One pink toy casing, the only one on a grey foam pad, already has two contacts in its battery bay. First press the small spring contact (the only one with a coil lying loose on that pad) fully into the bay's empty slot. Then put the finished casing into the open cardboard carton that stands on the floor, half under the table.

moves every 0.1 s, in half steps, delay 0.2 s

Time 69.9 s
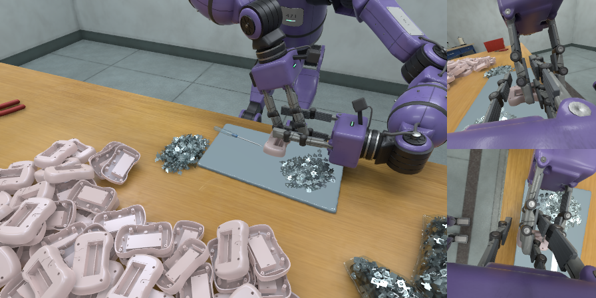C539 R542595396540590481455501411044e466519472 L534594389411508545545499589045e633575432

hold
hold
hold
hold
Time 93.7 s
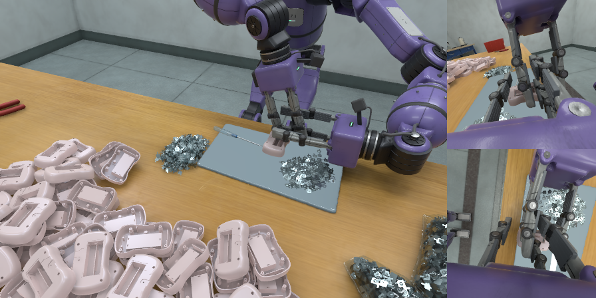C539 R541597396534593484456501410044e469519470 L534594389411507545545499589045e633575432

Le500492497
R504502502
R504504502
hold
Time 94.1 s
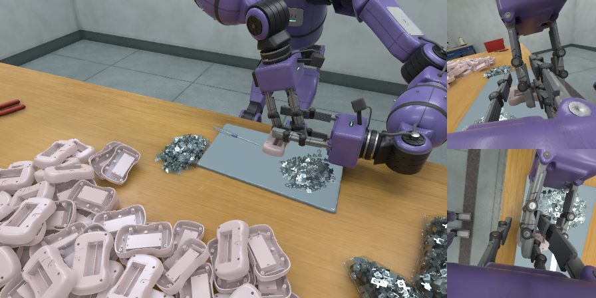C539 R541597396534593485456501410044e470519470 L534594389411508545545499589045e633574432

R504504502
hold
hold
hold
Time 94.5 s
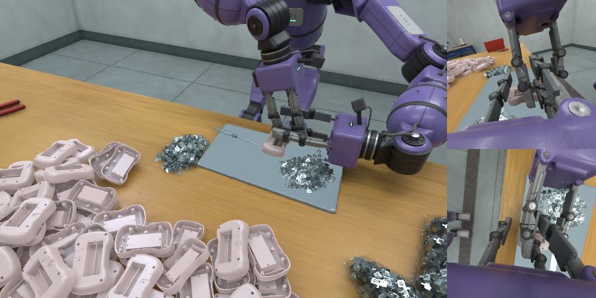C539 R541597396534593484455501410044e470519470 L534594389411508545545499589045e633574432

hold
hold
hold
hold
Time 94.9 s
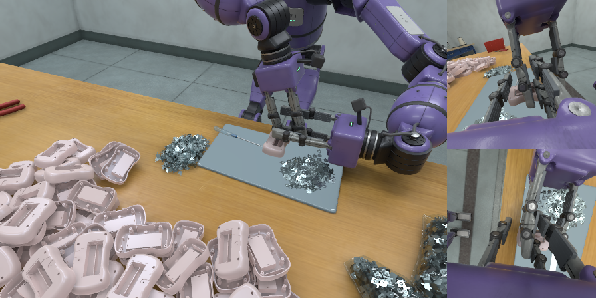C539 R541597396534593484455501410044e470519470 L534594389411508545545500589045e633574432

R505504503
hold
R507504502
hold
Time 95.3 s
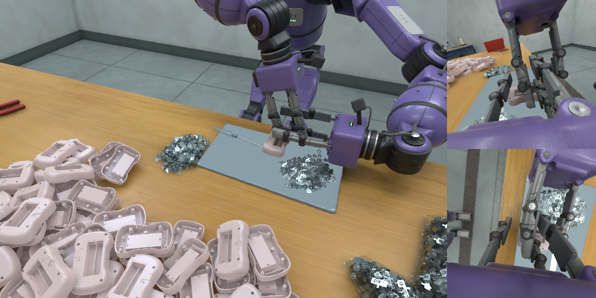C539 R541597396534593484455501411044e470519470 L534594389411508545545500589045e633574432

hold
hold
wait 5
R505502503499500493500
R503500503498500489500
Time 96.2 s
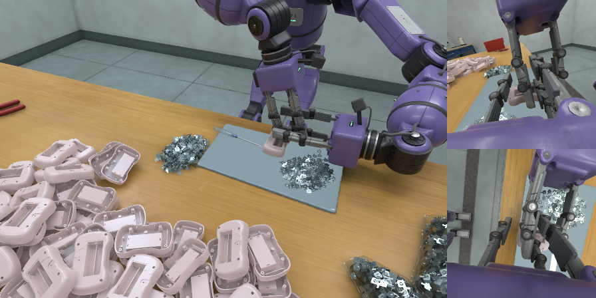C539 R541597396533593484455501411044e470519470 L534594389411508545545500589045e633574432

R501498504496500487500
R501498504498500489500
R503500503500500492500
R503502503
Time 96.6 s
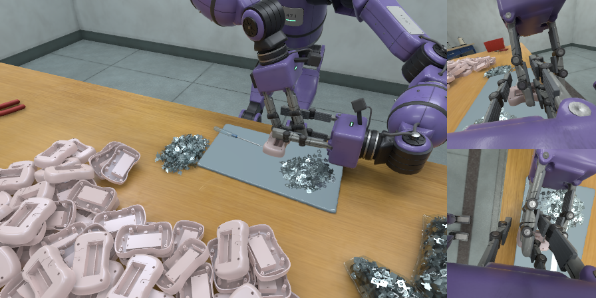C539 R541597396538591482455501410044e467520471 L534594389411508545545500589045e633574432

hold
R503504503
hold
R504506502501500499500
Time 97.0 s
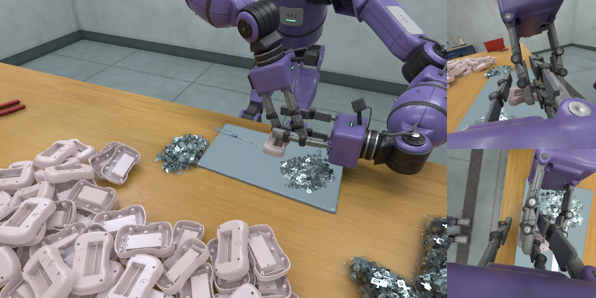C539 R541596396541589481456502410044e465521472 L534594389411508545545499589045e633574432

hold
hold
hold
hold
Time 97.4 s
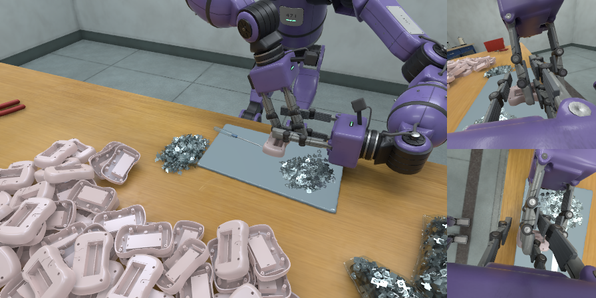C539 R541596396541589481456501410044e465521472 L534594389411508545545500589045e633574432

hold
hold
hold
hold
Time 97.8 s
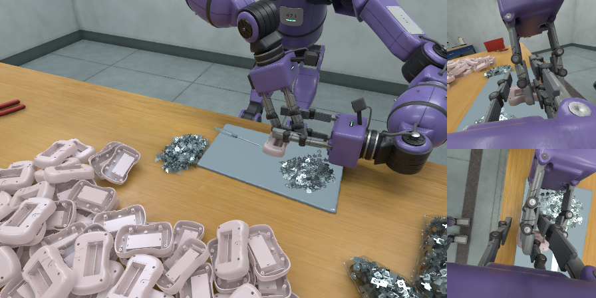C539 R541597396541589481456501410044e465521472 L534594389411508545545500589045e633574432

hold
hold
R503504503
R503502503
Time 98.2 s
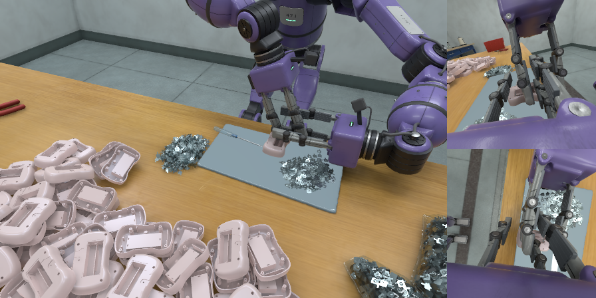C539 R541597396541589481456501410044e465521472 L534594389411508545545500589045e633574432

R503500503
hold
hold
hold
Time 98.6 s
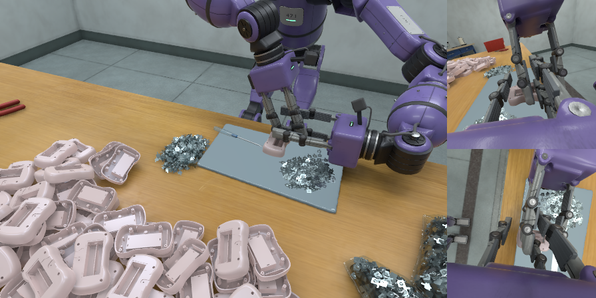C539 R541596396541589481456501410044e465521472 L534594389411508545545500589045e633574432

R503500500 L499504499
R501500499
hold
R500502497
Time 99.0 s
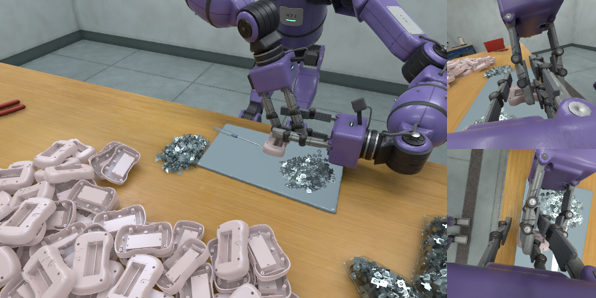C539 R541596396541589481456502410044e465521472 L534594389411508545545500589045e633574432

R500502497 L500506500
hold
L500504500
hold
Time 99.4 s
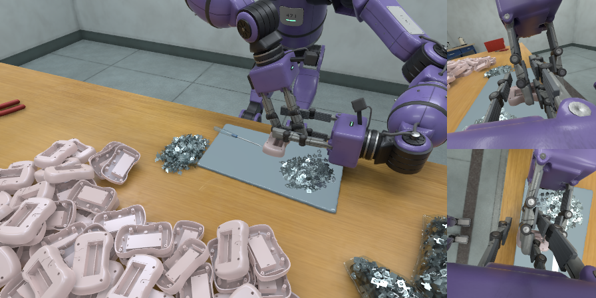C539 R541596396541589482456502410044e465521472 L534594389411508545545500589044e633574432

hold
hold
hold
hold
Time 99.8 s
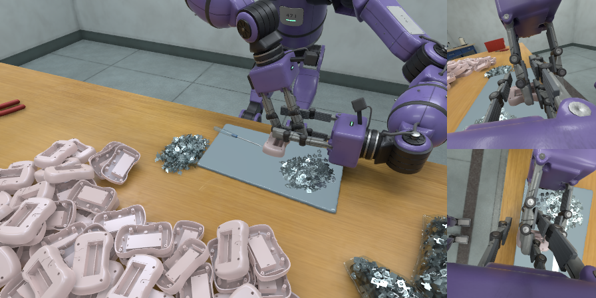C539 R541596396541589482456502410044e465521472 L534594389411508544545500589044e633574432

hold
hold
hold
hold
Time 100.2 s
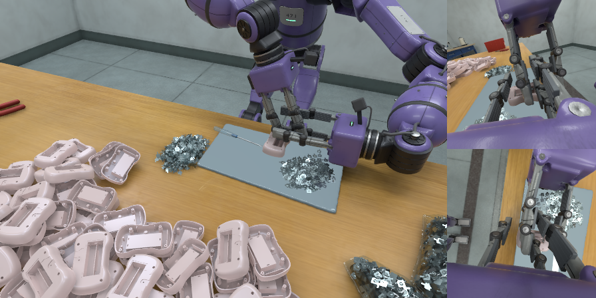C539 R541596396541589482456502410043e465521472 L534594389411508544545500589044e633574432

hold
hold
hold
hold
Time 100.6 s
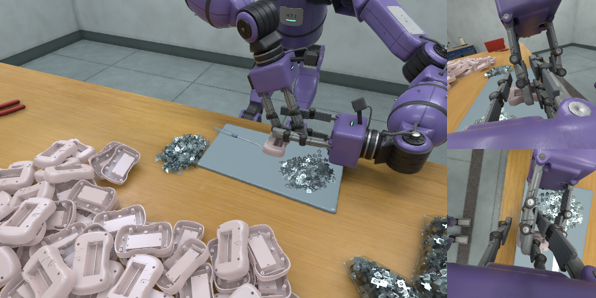C539 R541596396541589482456502410043e465521472 L534594389411508544545500589044e633574432

hold
hold
hold
hold
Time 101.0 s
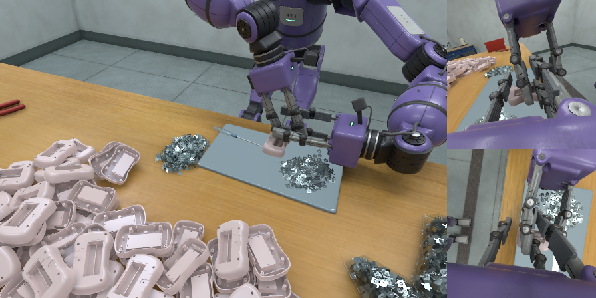C539 R541596396541589482456502410043e465521472 L534594389411508544545500590044e633574432

hold
hold
hold
hold
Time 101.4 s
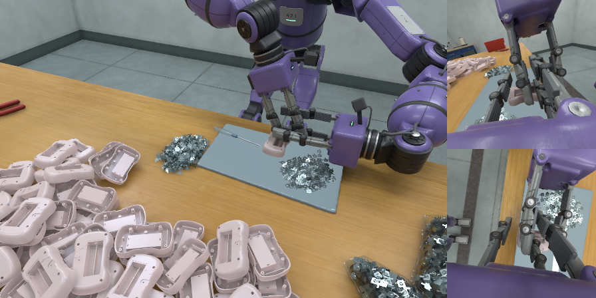C539 R541596396541589482456502410044e465521472 L534594389411508544545500590044e633574432

hold
hold
hold
hold
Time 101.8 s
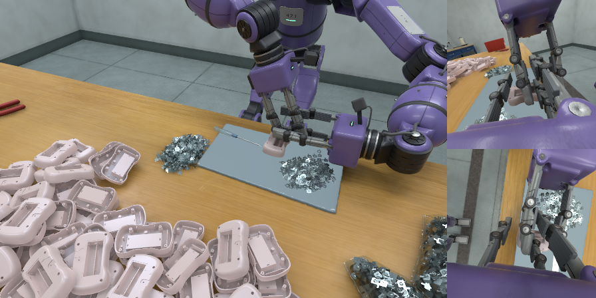C539 R541596396541589482456502410043e465521472 L534594389411508544545500590044e633574432

hold
hold
hold
hold
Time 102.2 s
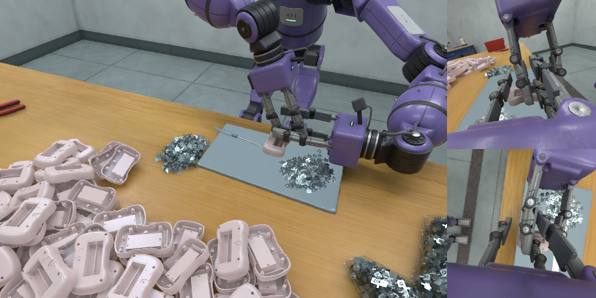C539 R541596396541589482456502410044e465521472 L534594389411508544545500590044e633574432

hold
hold
hold
hold
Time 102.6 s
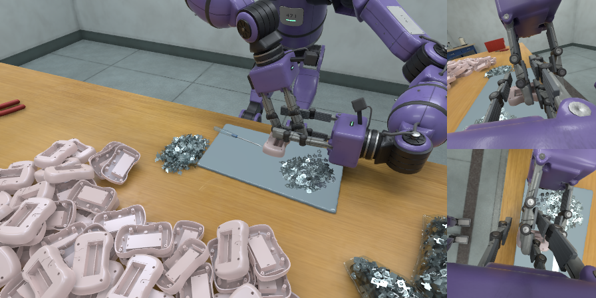C539 R541596396541589482456502410044e465521472 L534594389411508544545500590044e633574432

hold
hold
hold
hold
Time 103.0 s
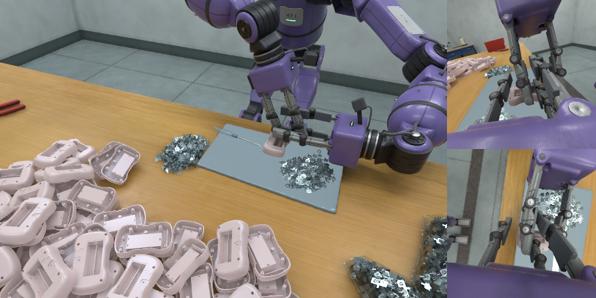C539 R541596396541589482456502410044e465521472 L534594389411508544545500590044e633574432

hold
hold
hold
hold
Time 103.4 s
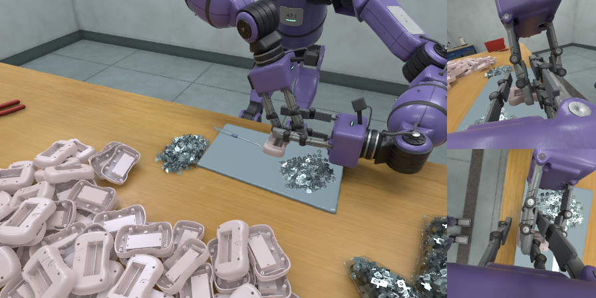C539 R541596396541589482456502410044e465521472 L534594389411508544545500590044e633574432

hold
hold
R499500499 L500502500
R500498497 L500500500
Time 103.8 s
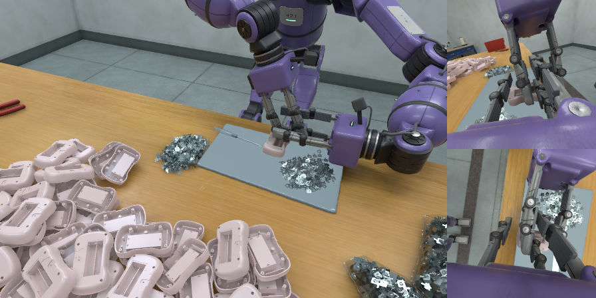C539 R541596396541589482456502410043e465521472 L534594389411508544545500590044e633574432

hold
R501498499 L500498500
R500498500 L504498499
L509496495
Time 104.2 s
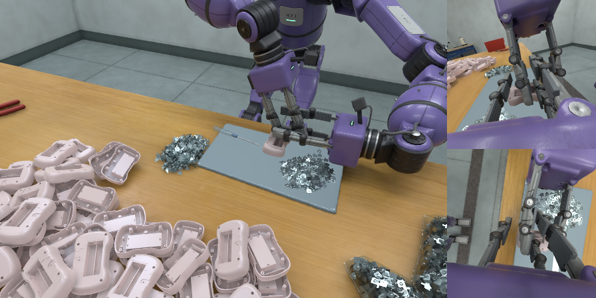C539 R541596396541589482456502410043e465521472 L534594389411508544545500590044e634574432

L513496494
L515496492
L516496491
L516496491
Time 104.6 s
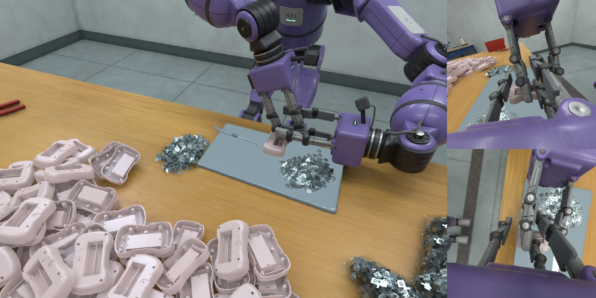C539 R541596396541589482456502410044e465521472 L536593388411508544545500590044e634573432

L516498494
L512498495
hold
L501500499
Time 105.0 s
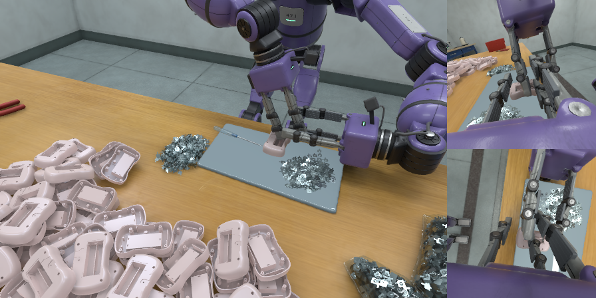C539 R541596396541589482456502410043e465521472 L539592387411508544544500590044e635572432

hold
hold
R499496501496498498500 L501500504
R500494503493496498500 L503500506
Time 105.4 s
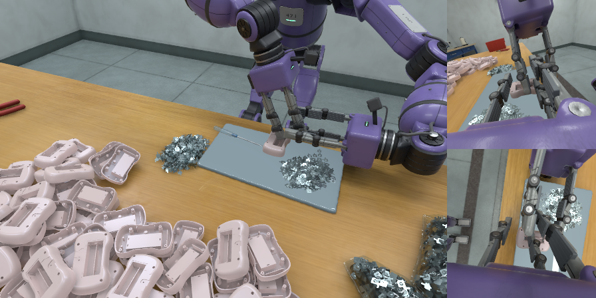C539 R541596396541589482456502410043e465521472 L540592386411508544544500590044e635572432

R498494504492494500500 L504498507
R500494506492494500500e491490508 L502498509
R501496507492498497500 L502500509
R501498507493502495500 L504500507
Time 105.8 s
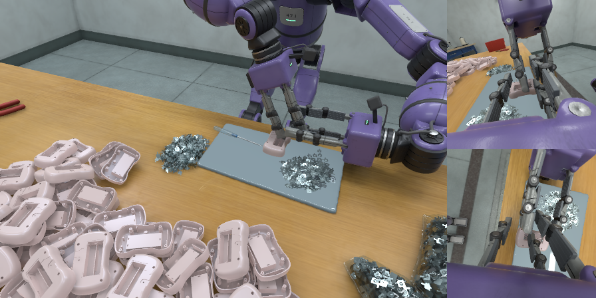C539 R541595396543588479459498409044e464521473 L541592388411508544544500590044e636572433

R501498507493502495500
R501500507493502495500 L501500501
R501500504496502498500
hold
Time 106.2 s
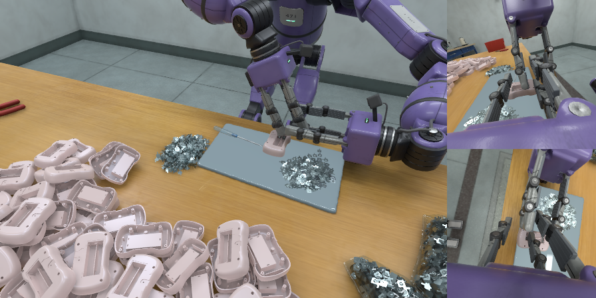C539 R541594398545585473458494409043e461519476 L541592389411508544544500590044e638572433

hold
hold
R499502501
R500504503
hold
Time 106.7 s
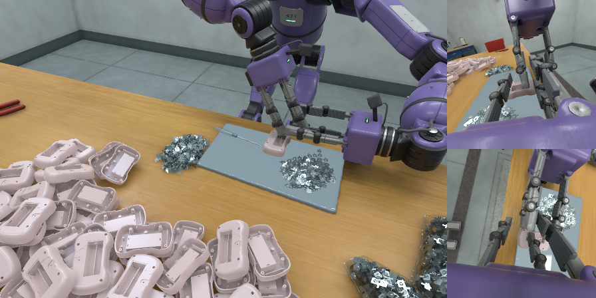C539 R541594398545585472457493410043e460519476 L541592389411508544544500590044e638572434

R500504500
R500506500
R500506500
R500508500
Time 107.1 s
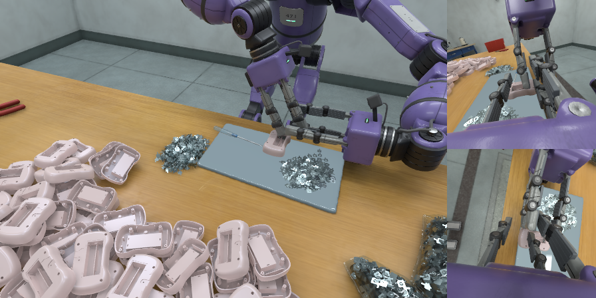C539 R541595399545585472457493410043e460519477 L541592389411508544544500590044e638572433

R500510500
R500510500
R500510503
hold
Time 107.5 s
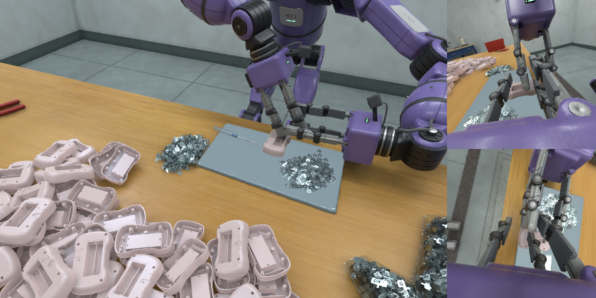C539 R541595398545585472457493410043e460520476 L541592389411508544544500590044e638572433

hold
hold
hold
hold
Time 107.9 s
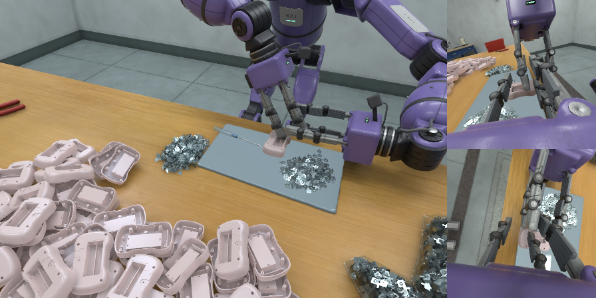C539 R541596399545585471457492410044e460520476 L541592389411508544544500590044e638572433

R500508500
R500510500
hold
R500512503
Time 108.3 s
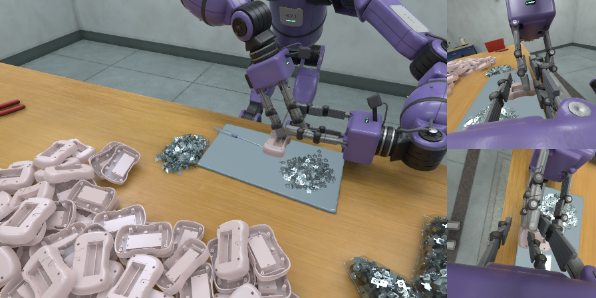C539 R541596398545585472457492410044e460520476 L541592389411508544544500590044e638572433

hold
R500514503
hold
R501516501
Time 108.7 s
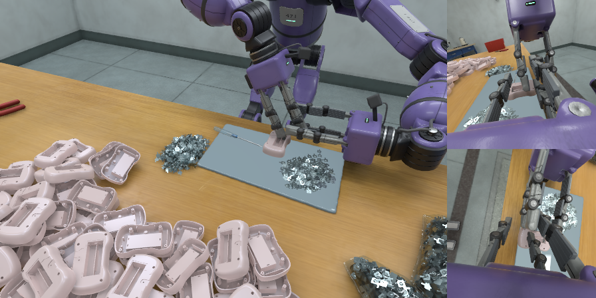C539 R541596398545585471457492410044e460520476 L541592389411508544544500590044e638572433

hold
hold
R501514504
hold
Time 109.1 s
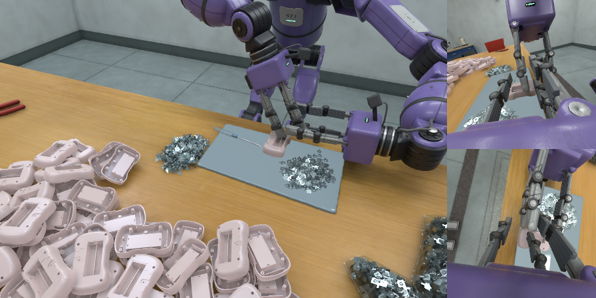C539 R541596398545585471457491410044e460520476 L541592389411508544544500590044e638572433

hold
hold
hold
R501510504
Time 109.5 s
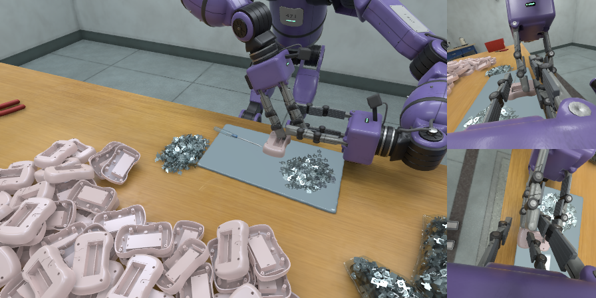C539 R541596398545585471457491410044e460520476 L541592389411508544544500590044e638572433

R501506504
R501502501
R500500500
R500496500
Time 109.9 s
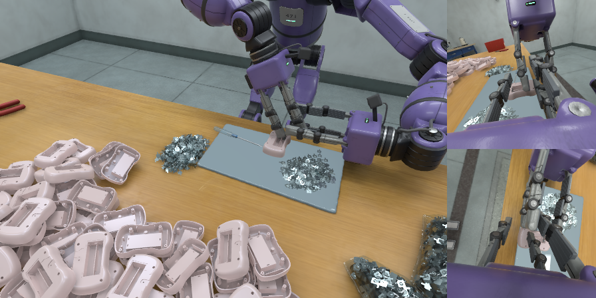C539 R541596398545585471457492410043e460520476 L541592389411508544544500590044e638572433

R500494500
R501492499
R500492497
R497494494
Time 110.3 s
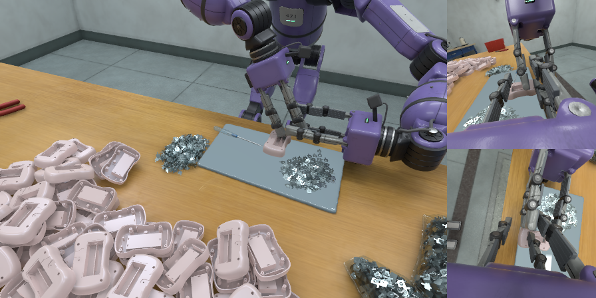C539 R541595398545585472457493410043e460520476 L541592389411508544544500590044e638572433

R498498491
R498500491
R496500493
R496500496
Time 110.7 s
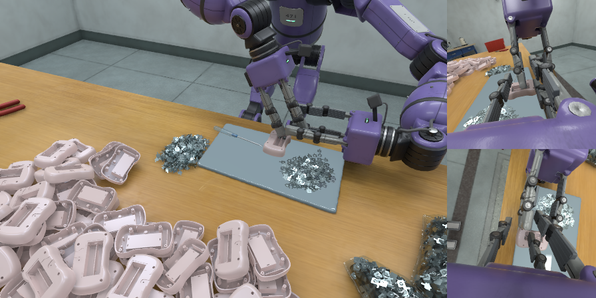C539 R541594397545585472457493410043e460520476 L541592389411508544544500590044e638572433

hold
hold
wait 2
R501500504499502496500
R504500507497502494500
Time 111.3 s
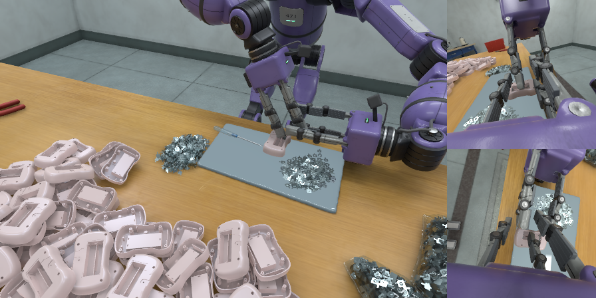C539 R540594396545585472457493410044e460520476 L541592389411508544544500590044e638572433

R504500510497502494500
R504500510497502494500
R501504507
R500508503
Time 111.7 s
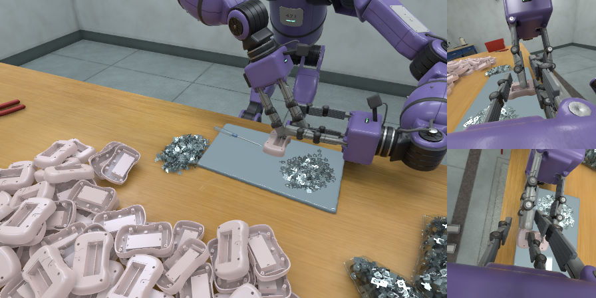C539 R541594398548582470456493411044e458521477 L541592389411508544544500590044e638572433

R500508500
R501508499
R500510500
R501512501
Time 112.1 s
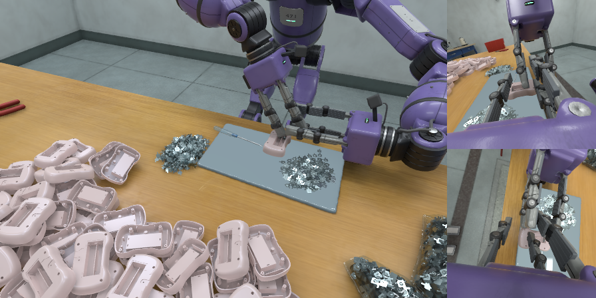C539 R541595398549582470455493411044e457521478 L541592389411508544544500590044e638572433

R501514501
R501516501
R501518501
R501522501
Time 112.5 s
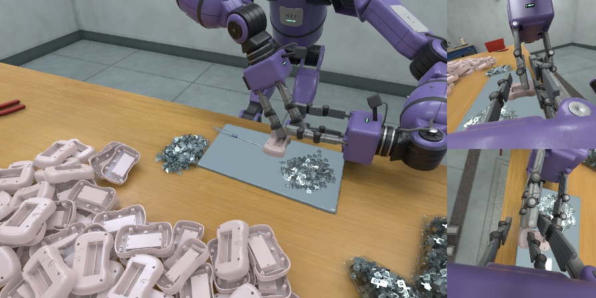C539 R541596398548582469455492411044e457522478 L541592389411508544544500590044e638572433

R501524504
R503526506
hold
hold
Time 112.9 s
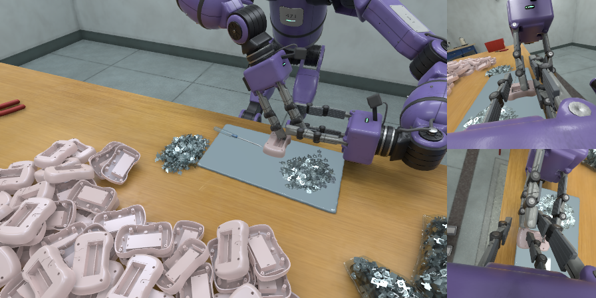C539 R541596398548581468455491411044e457522478 L541592389411508544544500590044e638572433

hold
R501524507
hold
hold
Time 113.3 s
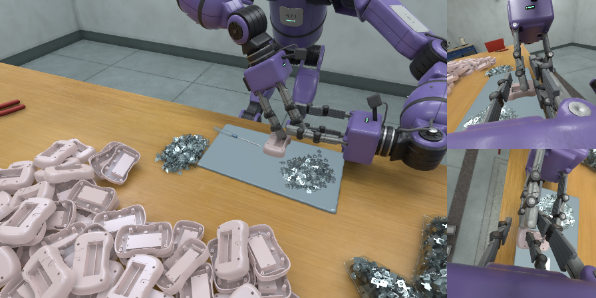C539 R541596398548582467456490411044e457522478 L541592389411508544544500590044e638572433

R502526509
R502528509
R502530509
R504532510
